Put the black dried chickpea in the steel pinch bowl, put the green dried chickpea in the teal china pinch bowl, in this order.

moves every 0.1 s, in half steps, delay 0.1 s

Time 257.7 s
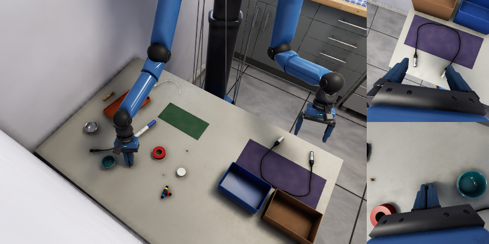C559 R432749351500590456400500500007e467676446 L618714364493590457409512539094e600688461

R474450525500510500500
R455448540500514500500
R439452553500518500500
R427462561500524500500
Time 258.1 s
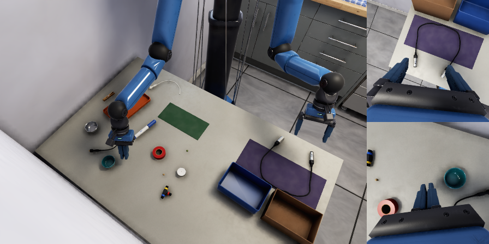C559 R424738358496590456400500509007e467680453 L618714364493590457409512539094e601688461

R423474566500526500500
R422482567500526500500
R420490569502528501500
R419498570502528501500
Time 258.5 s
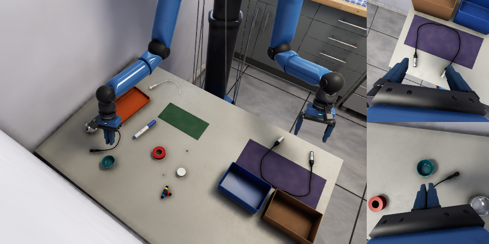C559 R409733371489590457403500526007e465681459 L618714364493590457409512539094e600688461

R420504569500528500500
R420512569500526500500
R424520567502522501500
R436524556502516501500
